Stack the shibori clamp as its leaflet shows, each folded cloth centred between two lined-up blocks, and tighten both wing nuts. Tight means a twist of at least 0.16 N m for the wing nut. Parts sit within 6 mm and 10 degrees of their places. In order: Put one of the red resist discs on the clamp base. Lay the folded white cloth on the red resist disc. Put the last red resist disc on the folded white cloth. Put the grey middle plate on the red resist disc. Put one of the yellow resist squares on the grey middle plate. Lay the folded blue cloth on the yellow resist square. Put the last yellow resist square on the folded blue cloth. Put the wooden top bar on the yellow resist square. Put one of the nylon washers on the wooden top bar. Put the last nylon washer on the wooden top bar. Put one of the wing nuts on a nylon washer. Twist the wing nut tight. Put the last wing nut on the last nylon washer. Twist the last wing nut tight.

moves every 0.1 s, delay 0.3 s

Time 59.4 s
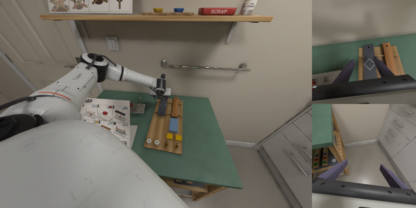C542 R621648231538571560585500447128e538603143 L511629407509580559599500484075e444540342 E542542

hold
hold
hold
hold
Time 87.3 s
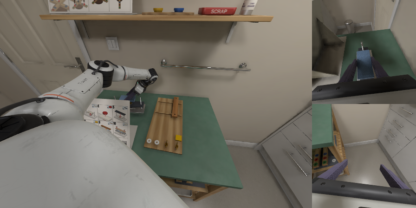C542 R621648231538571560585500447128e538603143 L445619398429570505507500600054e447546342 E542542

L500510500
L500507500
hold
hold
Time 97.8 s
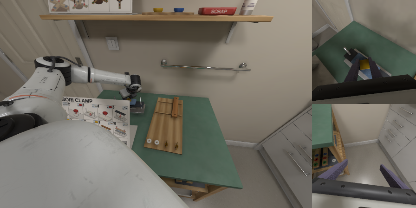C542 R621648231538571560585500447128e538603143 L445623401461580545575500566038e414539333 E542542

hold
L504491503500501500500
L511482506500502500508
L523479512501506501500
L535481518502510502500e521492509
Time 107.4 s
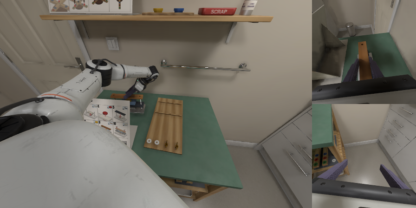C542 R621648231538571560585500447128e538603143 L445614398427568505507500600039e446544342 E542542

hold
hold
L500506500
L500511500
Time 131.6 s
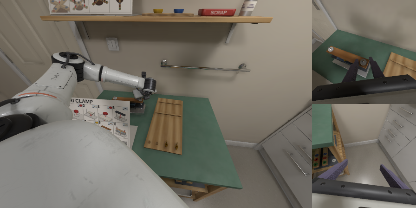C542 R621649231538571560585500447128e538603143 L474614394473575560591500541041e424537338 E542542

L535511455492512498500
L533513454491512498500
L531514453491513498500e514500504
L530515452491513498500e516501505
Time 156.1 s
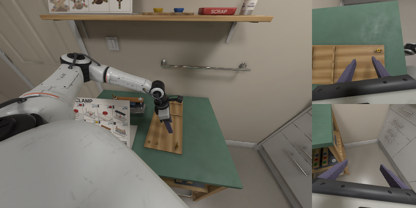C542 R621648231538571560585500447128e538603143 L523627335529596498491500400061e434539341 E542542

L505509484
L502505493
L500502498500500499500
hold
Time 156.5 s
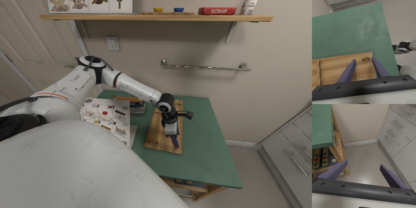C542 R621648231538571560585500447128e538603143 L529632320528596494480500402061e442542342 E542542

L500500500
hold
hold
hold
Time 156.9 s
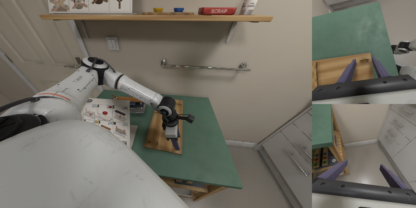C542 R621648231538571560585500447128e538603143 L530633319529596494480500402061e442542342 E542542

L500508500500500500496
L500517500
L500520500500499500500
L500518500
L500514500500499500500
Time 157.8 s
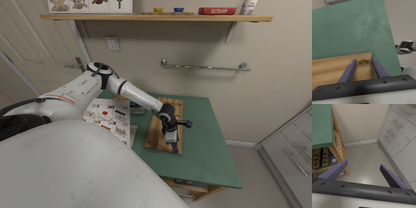C542 R621648231538571560585500447128e538603143 L530643319529596494481500402057e445547342 E542542

L499500500500500500476
hold
hold
hold
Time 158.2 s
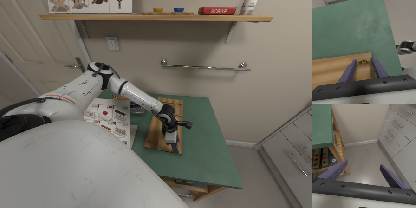C542 R621648231538571560585500447128e538603143 L530644319529596494481500402057e445547342 E542542

hold
hold
hold
hold
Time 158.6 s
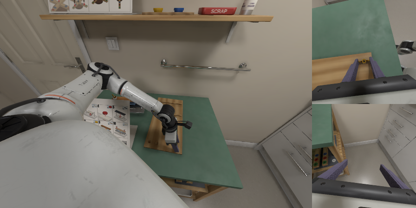C542 R621648231538571560585500447128e538603143 L530644319529596494481500402042e445547342 E542542

L499490504500499500500
L496480510500497500500
L491475520500493500500
L485475529500488500500
L481476536500484500500
L479478539500483500500
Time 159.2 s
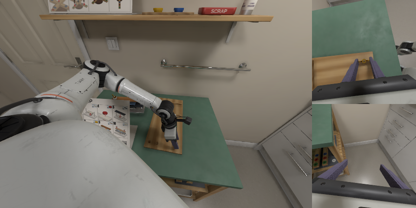C542 R621648231538571560585500447128e538603143 L527637324529596496487500401042e440543342 E542542

L477481539500483501500e473490493
L475483539500482501500e476490493
L474484539500482500500
L473485539500483500500
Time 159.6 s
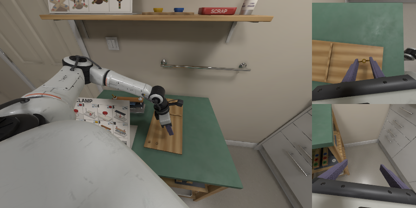C542 R621648231538571560585500447128e538603143 L518627340530595503512500401042e427539339 E542542

L471485538500483501500
L471485538501483501500
L470486537501483500500
L469486536500482500500
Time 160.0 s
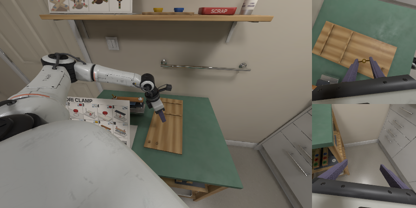C542 R621648231538571560585500447128e538603143 L506620357528596510538499407042e417537335 E542542

L467487536500482500500
L467487535500483500500
L466487534500483501500
L465488533501483501500
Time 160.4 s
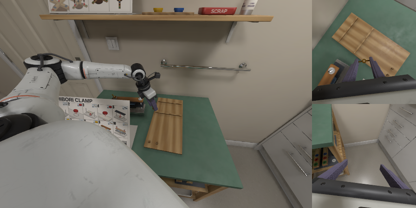C542 R621648231538571560585500447128e538603143 L492614373524596517561499421042e409537330 E542542

L467491529501485500500
L472495524500488500500
L479500516500493501500
L488503509501497501500
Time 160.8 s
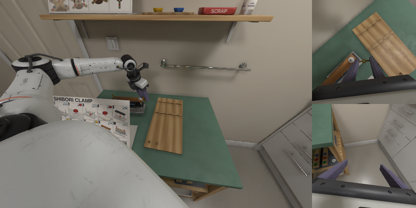C542 R621648231538571560585500447128e538603143 L478608388519595523579499438042e405537327 E542542

L495502504
L498501501
hold
hold
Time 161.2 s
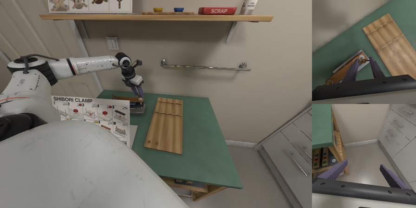C542 R621648231538571560585500447128e538603143 L471609393517596524583500444042e404537327 E542542

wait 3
L501502506
L501504511
L500506510
Re500500500 L499506506e504497503
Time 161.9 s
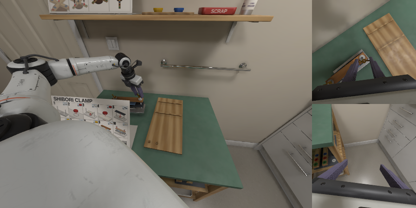C542 R621648231538571560585500447128e538603143 L471609394517595525583500444042e404537327 E542542

L500504502
hold
hold
hold
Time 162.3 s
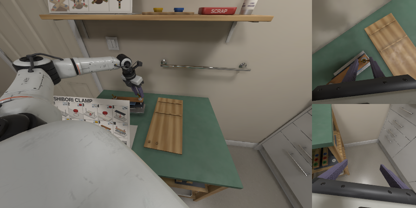C542 R621648231538571560585500447128e538603143 L471612397517595525583500444042e406536328 E542542

hold
L499500500
L499501500
L500503500
L500504500
L500505500
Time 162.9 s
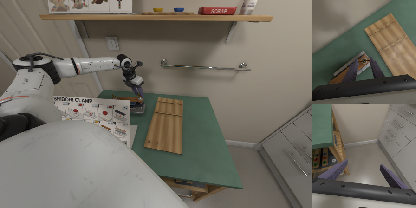C542 R621648231538571560585500447128e538603143 L471612396517595525583500444042e406536328 E542542

L500505500
L500504500
L500504500
L500504500
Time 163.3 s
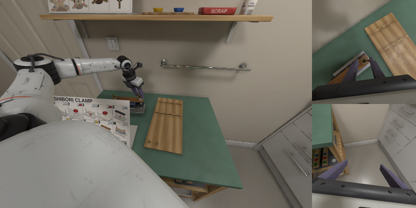C542 R621648231538571560585500447128e538603143 L471614396517596524583500444042e406537329 E542542

L500504500
hold
L500500500
hold
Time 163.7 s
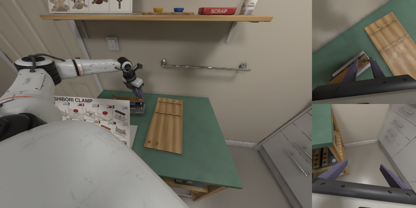C542 R621648231538571560585500447128e538603143 L471615397517595525583500444042e407537329 E542542

hold
hold
hold
hold
L500500500499506500500
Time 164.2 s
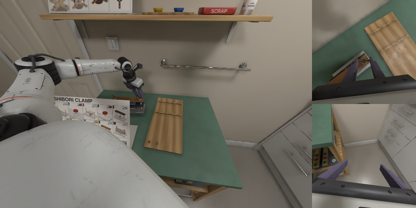C542 R621648231538571560585500447128e538603143 L471615396517595525583500444042e407537329 E542542

L500500500499512500500
L500500500500515500500
L500500500500517500500
L500500500500519500500
L500500500500519500500
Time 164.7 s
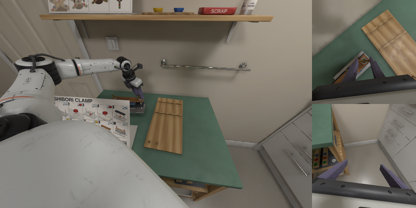C542 R621648231538571560585500447128e538603143 L471615396520596521573500432042e406537329 E542542

L500500500500518500500
L500501500500516500513
L500500500500509500500
L500500500500503500500
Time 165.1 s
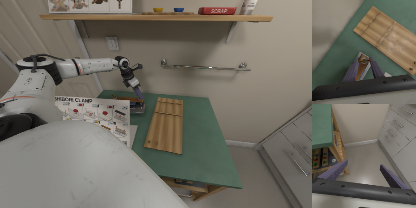C542 R621648231538571560585500447128e538603143 L471615396525596515551500414042e407537329 E542542

hold
hold
hold
hold
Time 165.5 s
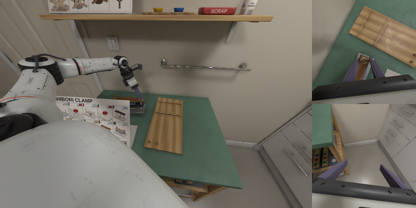C542 R621648231538571560585500447128e538603143 L471615396527596512544500410056e408537330 E542542

hold
L511499505
L519497511
L511497518
L497499520
L489500505
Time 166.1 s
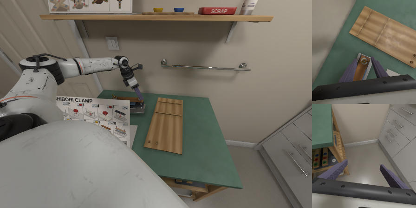C542 R621648231538571560585500447128e538603143 L475614398527596512544499410055e412537332 E542542

L486500488
L480499483501498500500
L475500487500497500500
L473501495500496500500
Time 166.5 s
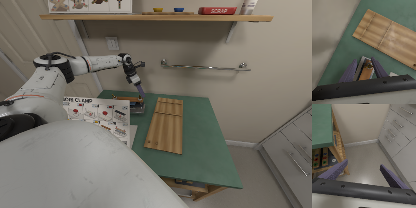C542 R621648231538571560585500447128e538603143 L473614402526596512544499410055e411537332 E542542

L477501504500495500500
L484500512500495500500
L492500517500495500500
L501500520500495501500
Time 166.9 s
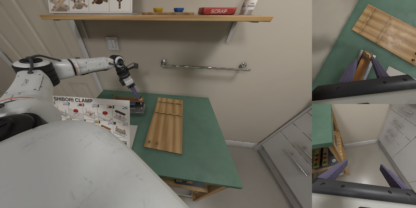C542 R621648231538571560585500447128e538603143 L463614398526595514548500413056e404538327 E542542

L511500521500494501500
Re500500500 L520500517500494500500e521496513
L524500512501495500500
L523499504501495500500
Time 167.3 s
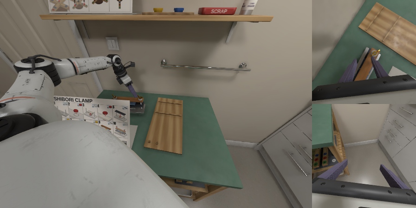C542 R621648231538571560585500447128e538603143 L461614405524596516555500416055e410538331 E542542

L519501494500494500500
L513500486501494499500
L506500480501495499500
L496500476500495500500
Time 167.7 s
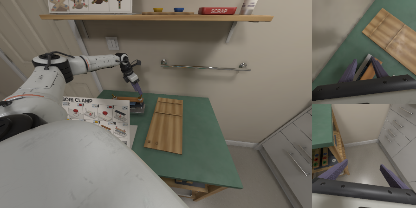C542 R621648231538571560585500447128e538603143 L470614409523596518562500421055e415537334 E542542

L487500476499495500500
L479501480499495500500
L475502486499495500500
L476501496499495500500
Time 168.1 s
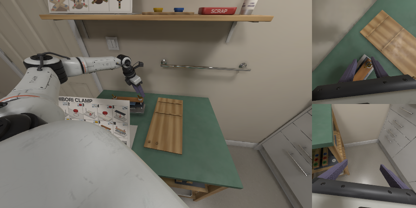C542 R621648231538571560585500447128e538603143 L471614400522595521568501427055e407537329 E542542

L479500504499495500500
L486500513500495500500
L493500520500495500500
L503500523500495501500
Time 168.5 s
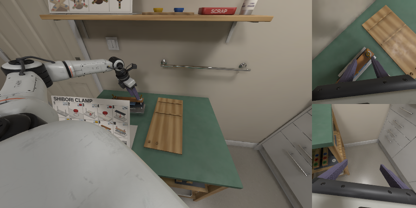C542 R621648231538571560585500447128e538603143 L461614396520595522574500432056e400538324 E542542

L512500522500494501500
L519500518501494500500
L521500512501495500500
L520501501501495500500
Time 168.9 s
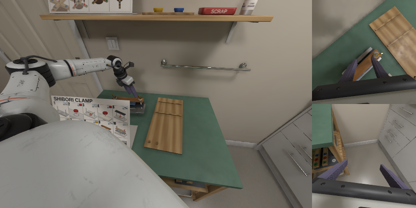C542 R621648231538571560585500447128e538603143 L460615404518596522579499438056e407537329 E542542

L517500493501494500500e504496502
L511500484500494500500
L505500477500495499500
L495501473500495499500
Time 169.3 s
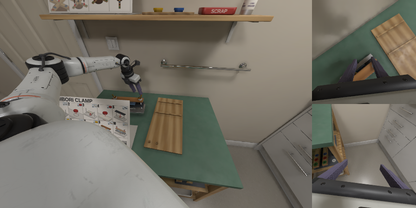C542 R621648231538571560585500447128e538603143 L468615407516596525584500445055e412537332 E542542

L488501474499495500500
L482501478499495500500
L479500487500495500500
L479500497499495500500
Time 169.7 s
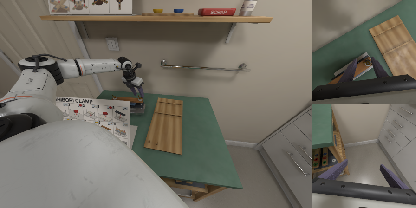C542 R621649231538571560585500447128e538603143 L468615397515595527588500452056e404538327 E542542

L482501507499495500500
L487501516500495501500
L494500522500495501500
L503500524500495500500
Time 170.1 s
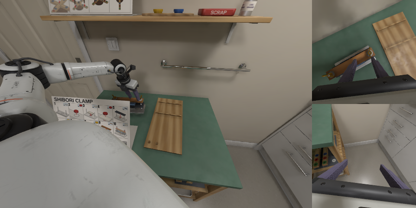C542 R621649231538571560585500447128e538603143 L460616393513595527591499459056e399538323 E542542

L511500523500494500500
L516499518501494500500
L519500509501495500500
L519500499500495500500
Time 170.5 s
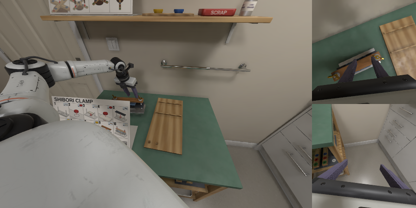C542 R621649231538571560585500447128e538603143 L459616402510596527594500466055e406538328 E542542

L517500490500494500500
L513500480501495499500
L506500474501495499500
L497500472500495500500
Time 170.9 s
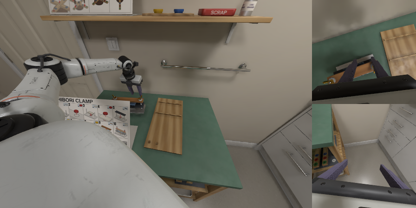C542 R621649231538571560585500447128e538603143 L466616405507596528597500475055e411538332 E542542

L490501472499495500500
L484501480499495500500
L481501489499495500500
L480501501499496500500
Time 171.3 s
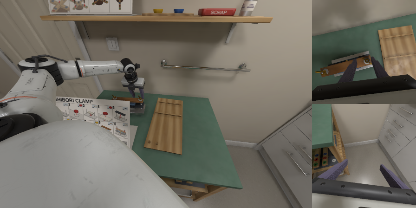C542 R621649231538571560585500447128e538603143 L467616394505595530598500482056e404538327 E542542

L482501510499497501500
L487500520
L494500527
L505500528
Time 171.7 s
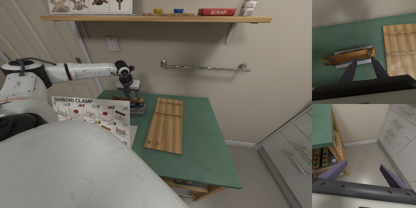C542 R621649231538571560585500447128e538603143 L460616391504595529599499489056e400538324 E542542

Re500501500 L511500524e520496515
L517500515
L520499507
L519500495
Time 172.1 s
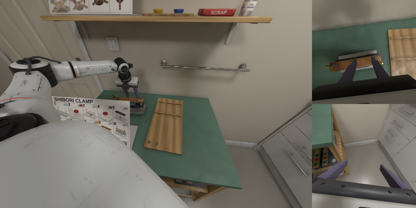C542 R621649231538571560585500447128e538603143 L459616402503596528599500490055e407538329 E542542

L519500487
L519500488
L517501493
L509503491
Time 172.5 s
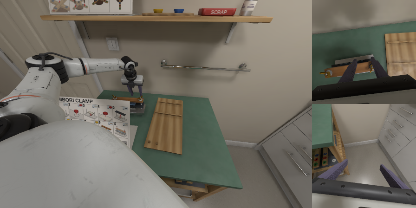C542 R621649231538571560585500447128e538603143 L466616403502596529599501490055e412537332 E542542

L500504487
L496502490
hold
hold
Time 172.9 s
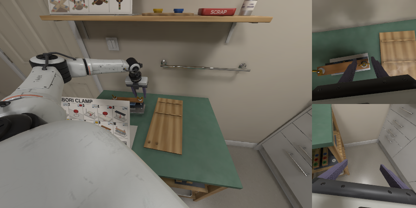C542 R621649231538571560585500447128e537603143 L472617398502596529599501490055e412537332 E542542

hold
L500500500
hold
hold
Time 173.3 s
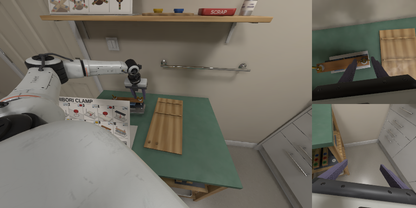C542 R621649231538571560585500447128e538603143 L471617396503596529599500490055e411537332 E542542

L500500500500500500481
hold
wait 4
L500500500500504500500
L500500500500511500492
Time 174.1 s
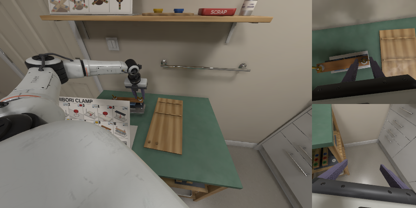C542 R621649231538571560585500447128e538603143 L471617396503596529599500490043e411537332 E542542

L500500500500516500500
L500500500500518500500
L500500500500518500500
L500500500500518500500
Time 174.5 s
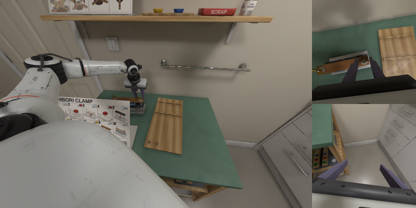C542 R621649231538571560585500447128e538603143 L471617396506596529598500479043e409537331 E542542

L500500500500518500500
L500500500500518500500
L500500500500517500500
L500500500500515500500
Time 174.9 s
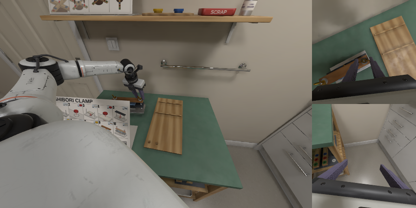C542 R621649231538571560585500447128e538603143 L471617396513596526589500454043e407538329 E542542

L500500500500510500500
L500500500500505500500
hold
hold
